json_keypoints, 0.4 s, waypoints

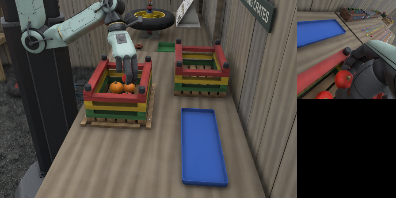R 362 267 1006, 1 1 -100, 99 -14 0, 42, tips 20 25 149, 31 87 150, 8 86 150, -13 52 67. Base. Camera 1262 -60 1483, -78 35 -52, 41 91 0
{"arm": {"points": [361.4, 266.0, 1126.2, 331.2, 271.1, 1006.0, 392.9, 262.4, 1006.3], "thumb": [19.6, 25.0, 148.8], "index": [31.1, 86.5, 149.5], "middle": [8.4, 86.3, 149.9], "ring": [-13.4, 51.6, 67.5]}, "base": [0.0, 0.0, 0.000]}

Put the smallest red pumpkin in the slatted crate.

{"arm": {"points": [322.0, 225.3, 1055.4, 298.7, 230.8, 935.4, 345.1, 220.4, 935.3], "thumb": [20.2, 34.0, 147.0], "index": [30.6, 83.0, 148.9], "middle": [8.1, 81.4, 148.3], "ring": [-13.3, 50.7, 68.0]}}
